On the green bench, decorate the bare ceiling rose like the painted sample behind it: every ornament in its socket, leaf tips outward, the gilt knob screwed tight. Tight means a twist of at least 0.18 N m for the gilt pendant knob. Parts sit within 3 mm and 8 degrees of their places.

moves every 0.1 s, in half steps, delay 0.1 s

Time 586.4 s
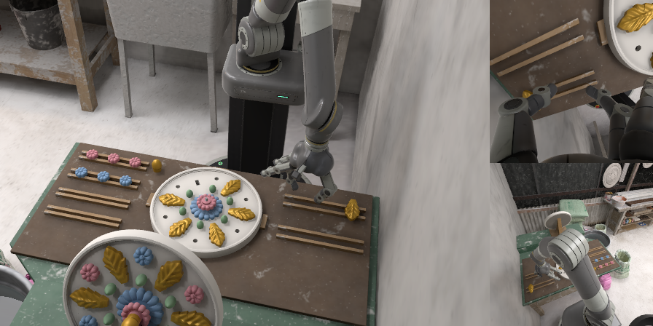C545 R565770497499600500413499550053t500461676i530625657m500537678r470622659e543630563

R622500498499460498500
R612502496499462498500
R585514497499470498500
R556528499499482498500
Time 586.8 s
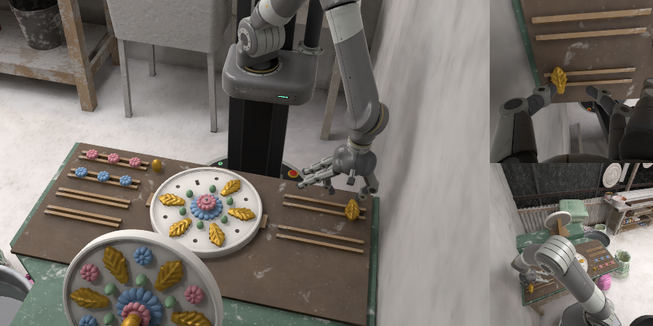C545 R585772496499600500404499528053t500461676i530625657m500537678r470622659e552635560

R527530499501492497500
R508524498
R498514501499500498500
R498504501
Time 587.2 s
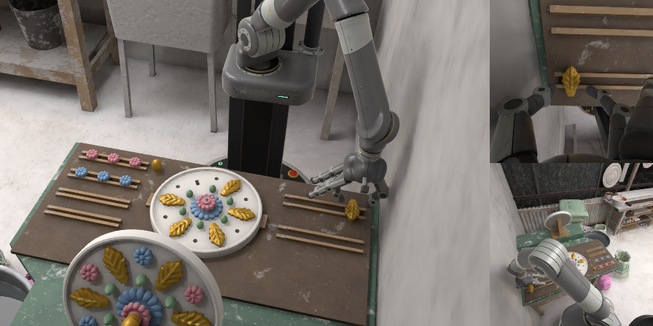C545 R589777496500600500403500524053t500461676i530625657m500537678r470622659e555638557

hold
hold
R498510501500498500500
R498522501500496500500
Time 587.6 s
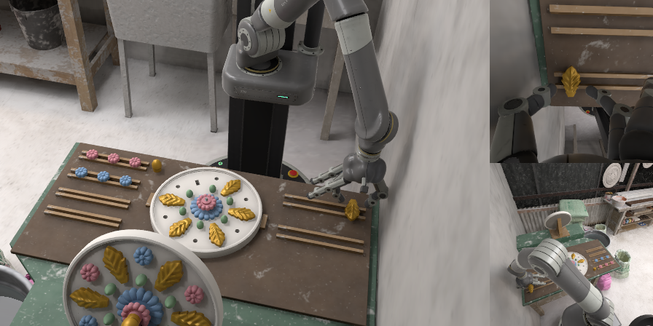C545 R589778496500600500403500523053t500461676i530625657m500537678r470622659e555638556

R500530500500496500500
R500532500
R501526502
R501518502
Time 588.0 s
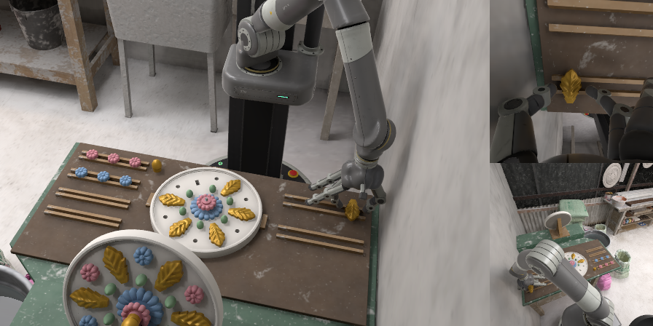C545 R589785496500600500402500521053t500461676i530625657m500537678r470622659e557641553

R500510500
hold
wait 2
Rt500508500m500491500r500502498
Rt500512500m500488500
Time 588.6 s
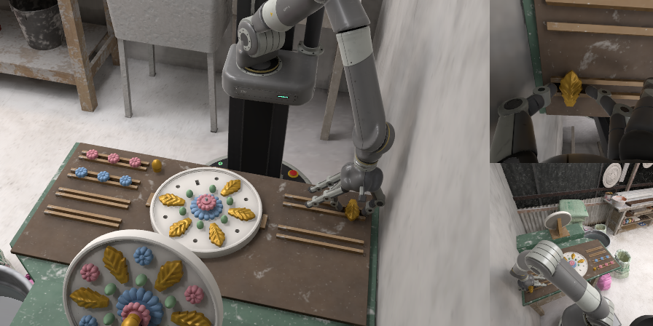C545 R589786496500600500402500521053t500461676i530625657m500537678r470622659e557642553

Rt500512500m500488500
Rm500493500
Rt500502499i500498501m500494498r500502498
Rt500505497i500494505m500488495r500499501
